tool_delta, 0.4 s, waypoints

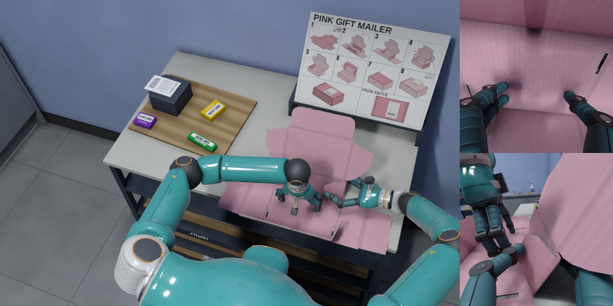R 217 1232 769, -89 20 42, 42 0 91, 35, tips 0 -27 146, 12 25 147, -12 25 147. L 115 1259 738, 8 98 18, -96 2 29, 88, tips 0 53 146, 12 -52 146, -12 -52 147. Base. Camera 2129, -6 80 60, 100 8 0

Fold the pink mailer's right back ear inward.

R492505467500500500497t500502499i500499499m500500500 L503502509500501500485t500496500i500503501m500499500 B500500500
